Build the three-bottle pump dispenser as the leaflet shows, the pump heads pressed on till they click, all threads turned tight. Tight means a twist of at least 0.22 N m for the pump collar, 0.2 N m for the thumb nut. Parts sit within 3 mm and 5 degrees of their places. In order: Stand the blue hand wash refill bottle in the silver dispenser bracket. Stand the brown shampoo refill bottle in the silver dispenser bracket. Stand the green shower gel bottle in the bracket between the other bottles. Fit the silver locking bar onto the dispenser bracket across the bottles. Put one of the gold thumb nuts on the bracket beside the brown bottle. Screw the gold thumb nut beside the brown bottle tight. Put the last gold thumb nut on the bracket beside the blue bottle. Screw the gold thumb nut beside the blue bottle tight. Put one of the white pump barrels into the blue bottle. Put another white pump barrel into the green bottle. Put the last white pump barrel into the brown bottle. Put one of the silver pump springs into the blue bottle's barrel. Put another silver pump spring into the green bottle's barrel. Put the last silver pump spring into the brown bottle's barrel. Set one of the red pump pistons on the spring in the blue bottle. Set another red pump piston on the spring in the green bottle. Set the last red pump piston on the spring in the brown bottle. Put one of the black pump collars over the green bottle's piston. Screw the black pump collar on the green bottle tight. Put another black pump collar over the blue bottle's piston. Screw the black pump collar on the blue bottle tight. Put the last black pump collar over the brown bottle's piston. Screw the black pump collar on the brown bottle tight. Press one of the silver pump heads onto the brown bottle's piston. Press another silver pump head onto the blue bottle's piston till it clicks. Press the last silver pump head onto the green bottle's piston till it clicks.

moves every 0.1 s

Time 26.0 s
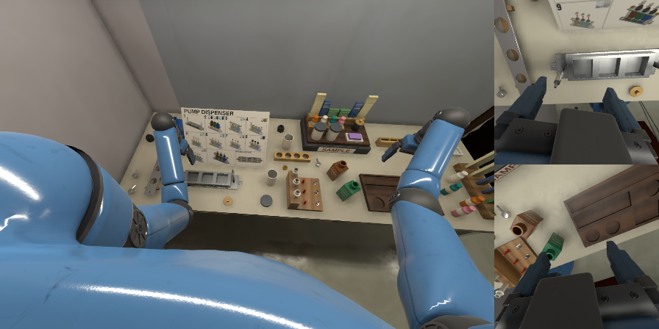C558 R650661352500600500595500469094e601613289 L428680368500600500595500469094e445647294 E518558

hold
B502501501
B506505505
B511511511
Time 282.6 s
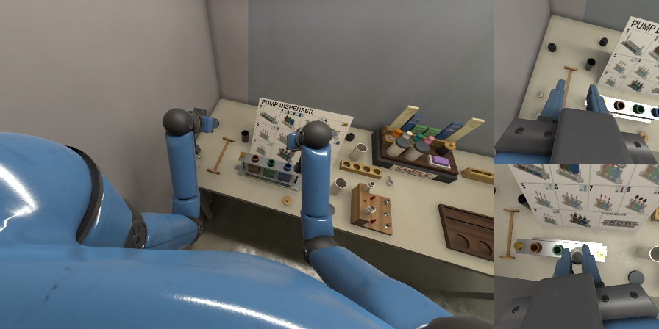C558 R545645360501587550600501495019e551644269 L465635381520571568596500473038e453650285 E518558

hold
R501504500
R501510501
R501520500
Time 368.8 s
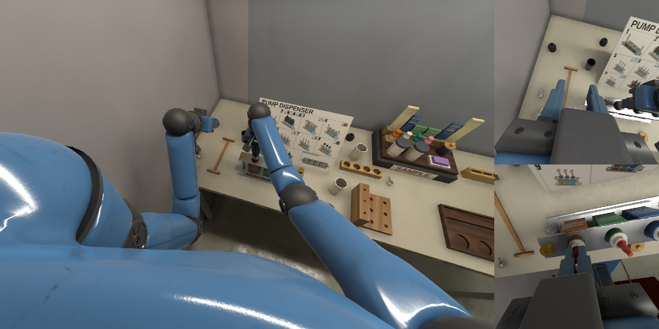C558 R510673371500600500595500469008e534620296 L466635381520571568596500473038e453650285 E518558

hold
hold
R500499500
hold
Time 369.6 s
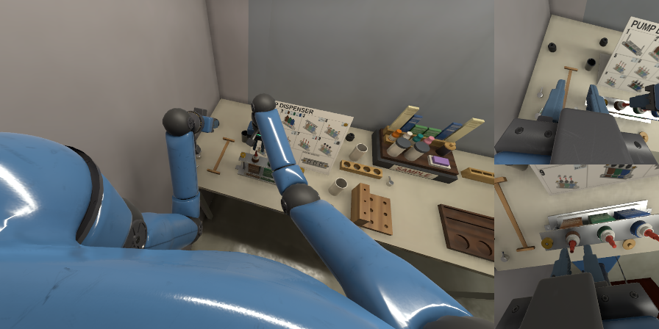C558 R515662371499600501596501474024e536620296 L466635381520571568596500473038e453650285 E518558

R545482498502490501500
R552493498502490501500
R554501498502490501500
R554504498502490500500
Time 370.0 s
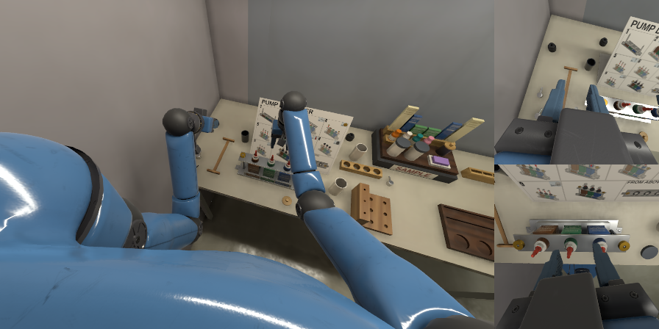C558 R537659371497600504599504489058e546626293 L466635381520571568596500473038e453650285 E518558

R553506498503490500500
R552507498503490500500
R552507498502490500500
R553507498502490500500
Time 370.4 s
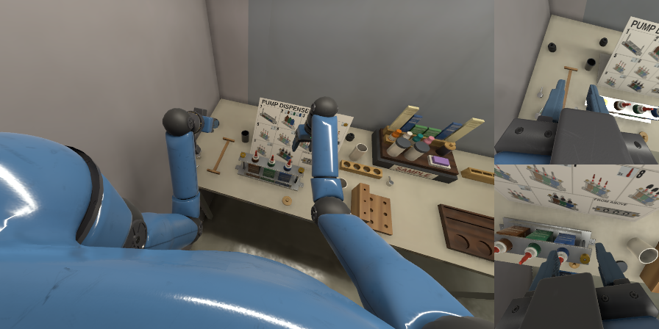C558 R561662370495600507600504505060e558629290 L466635381520571568596500473038e453650285 E518558

R553508498503490500500
R553508498503490500500
R553507498503491500500
R552506498503491500500
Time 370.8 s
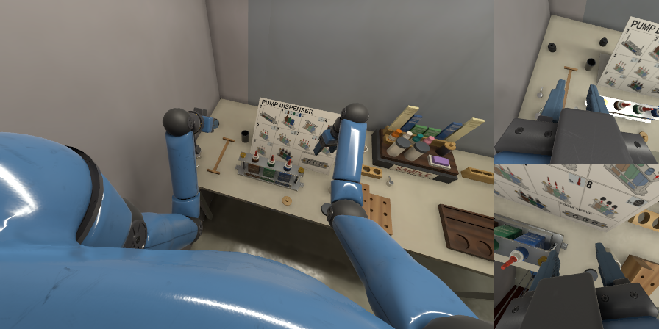C558 R584666369493599511598504520060e568630288 L466635381520571568596500473038e453650285 E518558

R552507498503490500500
R553507498503490499500
R553507498504490499500
R552507498504490500500
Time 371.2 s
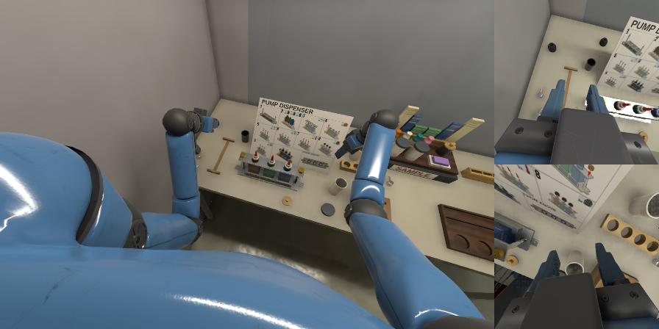C558 R607669368491598515594503535060e579627287 L466635381520571568596500473038e453650285 E518558

R551506498503491499500
R549505499503491499500
R539505499503493499500
R527503499502495499500
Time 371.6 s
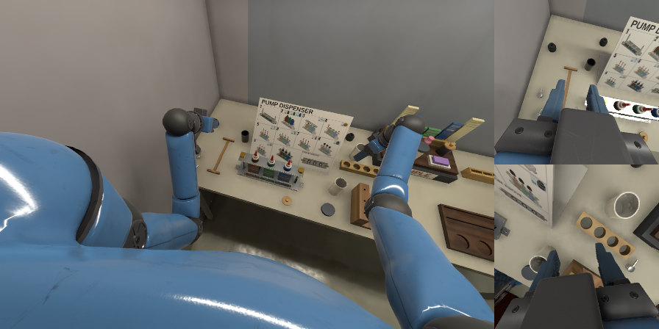C558 R627672367490598518589501546060e590621289 L466635381520571568596500473038e453650285 E518558

R514501499
hold
R500500500
hold
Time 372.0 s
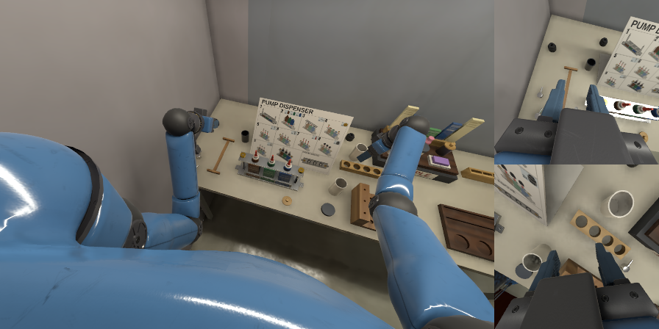C558 R629672367490598518588500547060e593619289 L466635381520571568596500473038e453650285 E518558

hold
B501500500
B505500500
B509500500
B513500500
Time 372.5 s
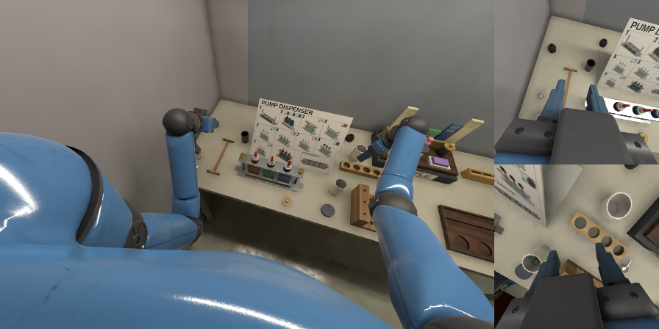C558 R629672368490598518588500547060e593619290 L466635382520570568596500473038e453650286 E518558

B517501500
B520501500
B523501500
B526500500
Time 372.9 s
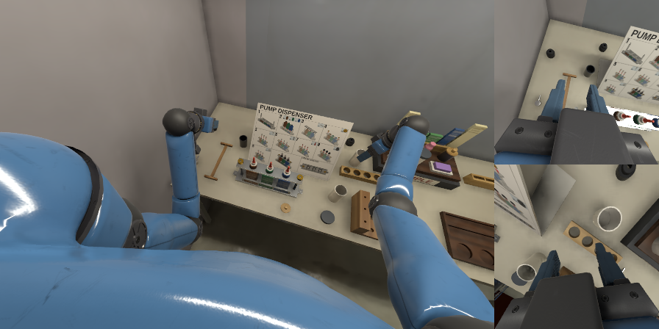C558 R629672367490598518588500547060e593619289 L466635381520571568596500473038e453650285 E518558

B529500500
B531501500
B532501500
B533501500
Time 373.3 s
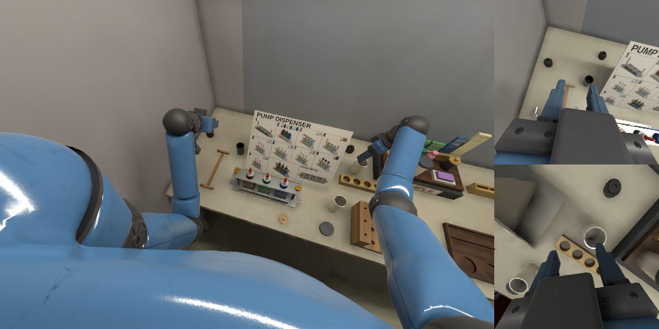C558 R629672367490598518588500547060e592619289 L466635381520571568596500473038e453650285 E518558

B534501500
B534501500
B533501499
B532501499
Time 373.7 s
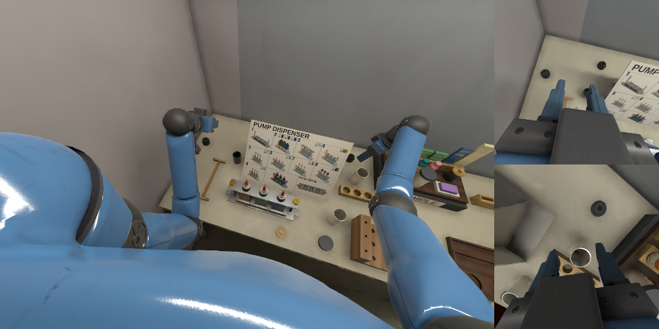C558 R629672367490598518588500547060e593619289 L466635381520571568596500473038e453650285 E518558

B532500500
B530500501
B527501500
B524501500
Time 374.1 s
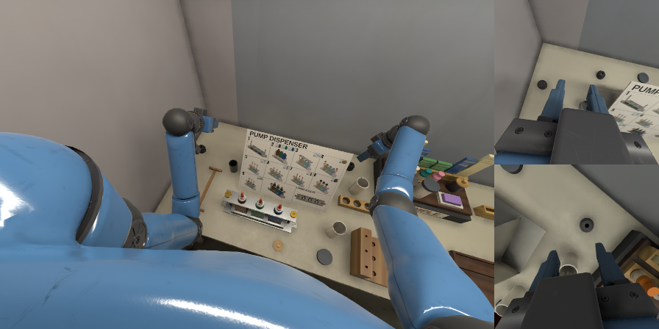C558 R629672367490598518588500547060e592619289 L465635381519571568596500473038e453650285 E518558

B522501500
B519500500
B515500500
B511500500
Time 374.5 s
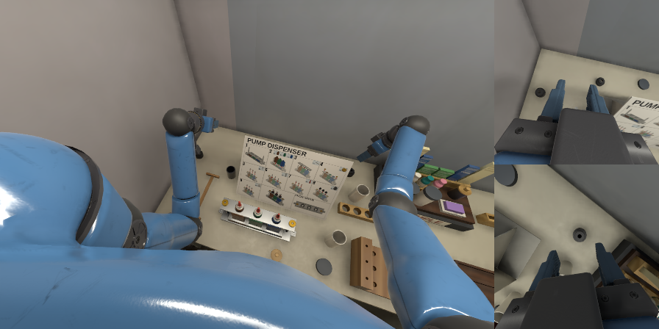C558 R629672367490598518588500547060e593619289 L466635381520571568596500473038e453650285 E518558

B507500500
hold
hold
hold
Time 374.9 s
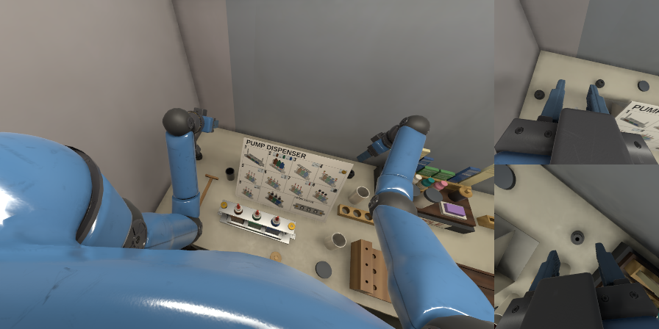C558 R629672367490598518588500547060e593619289 L466635381520571568596500473038e453650285 E518558

hold
hold
hold
hold
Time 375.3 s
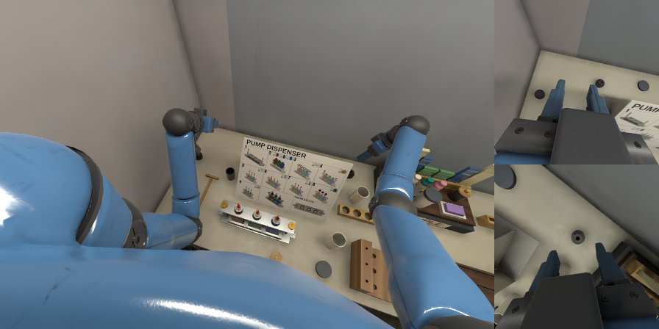C558 R629672367490598518588500547060e593619289 L466635381520571568596500473038e453650285 E518558

hold
hold
hold
R500503500e500504500 L500503500e500504500
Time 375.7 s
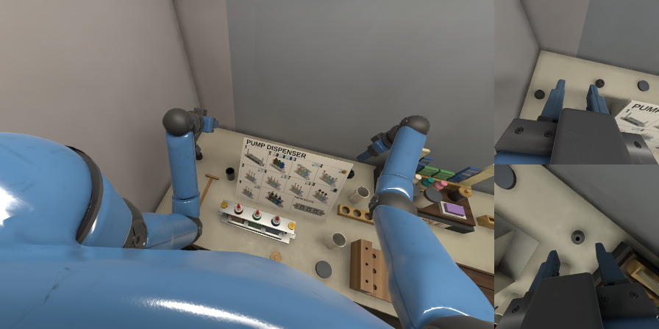C558 R629672367490598518588500547060e593619289 L466635381520571568596500473038e453650285 E518558

R500510500e500511500 L500510500e500511500
R500518500e500518500 L500518500e500518500
R500524500e500521500 L500524500e500521498
R500526500e500521500 L500526500e500522496
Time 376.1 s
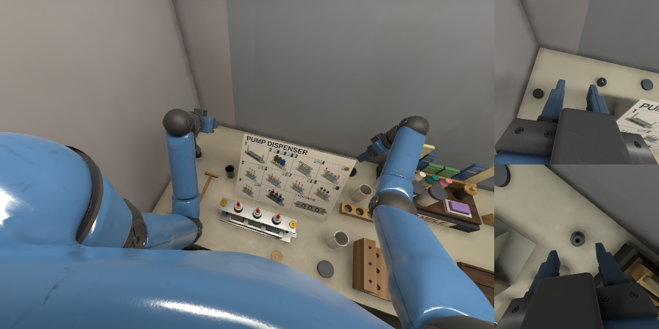C558 R629673367490598518588500547060e593620289 L466636381520571568596500473038e453652284 E518558

R500523500e500521500 L500523500e500521497
R500520499e500520500 L500520499e500520500
R500519499e500520500 L500519499e500520500
R500519500e500520500 L500518500e500520501
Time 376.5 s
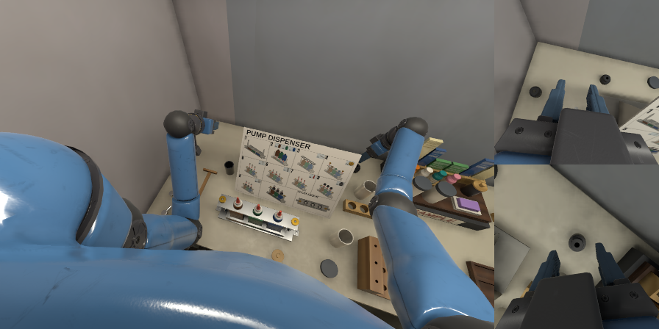C558 R629674367490598518588500547060e593619289 L466637381520571568596500473038e453651283 E518558

R500520500e500520500 L500519500e500520501
R500518500e500520500 L500518500e500520502
R500512500e500519500 L500513500e500518505
hold
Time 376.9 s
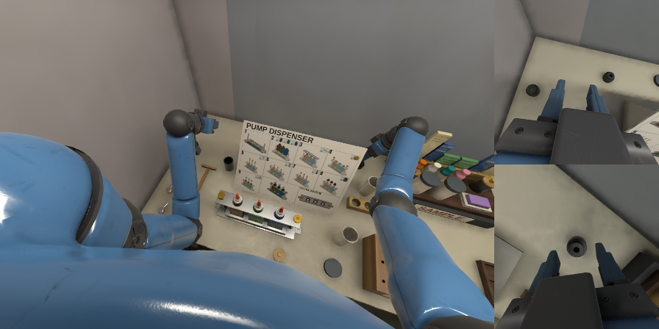C558 R629673367490598518588500547060e593619289 L466636381520571568596500473038e453650284 E518558

hold
hold
hold
hold
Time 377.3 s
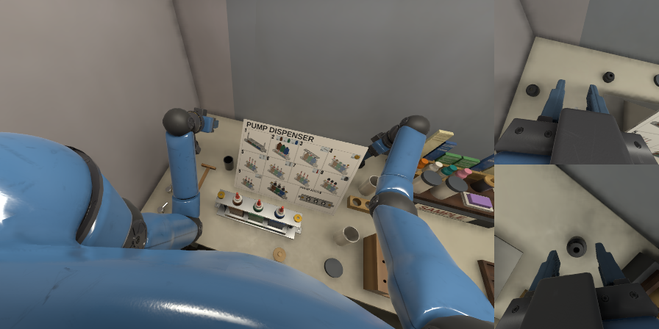C558 R629672367490598518588500547060e593619289 L466635382520571568596500473038e453650285 E518558

R499512498
R499523497
R499526497
R500523499
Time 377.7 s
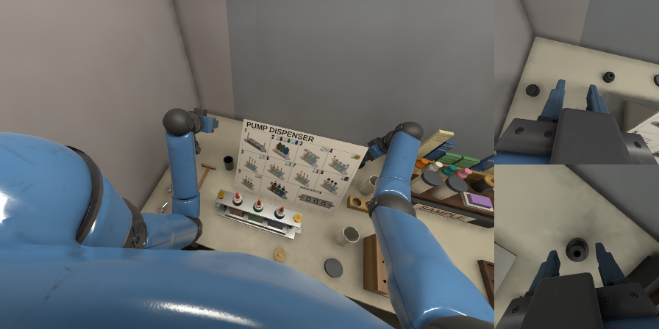C558 R629680367490598518588500547060e592620288 L466635381520571568596500473038e453650285 E518558

R500520500
R500515500501500500476
R500509500
hold
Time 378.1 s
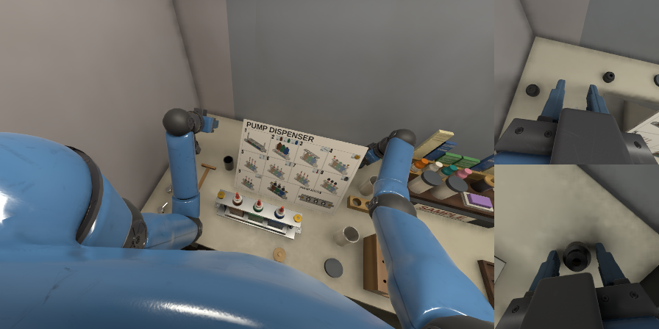C558 R629687366490598518588500547060e593620288 L466635381520571568596500473038e453650285 E518558

hold
hold
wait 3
R500500499500500500492
hold
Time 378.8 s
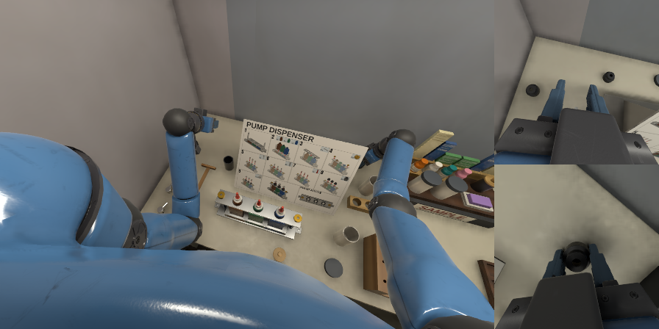C558 R629687366490598519588500547041e593620288 L466635381520571568596500473038e453650285 E518558

hold
hold
R500484500501504498500 L506508510497508505500
R502467497502510497500 L513518521493516510522
R505458490503515496500 L519524527491522512500
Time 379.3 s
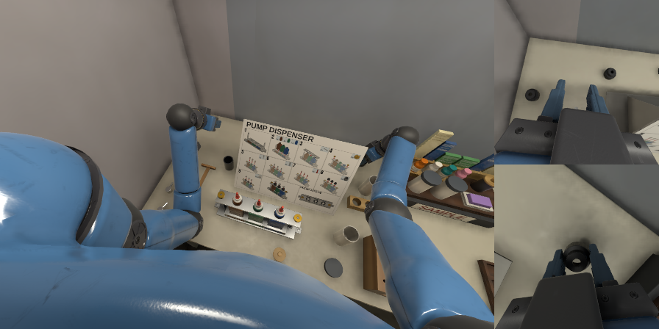C558 R629680366494598521591497541041e590624286 L468639386522576562592505461038e453649291 E518558

R507455483505519495500 L523528528491526513500
R510454473507522495500 L529531526490530513500
R513456463509524495500 L537533523490534512500
R516460456510525496500 L542534517491536509500
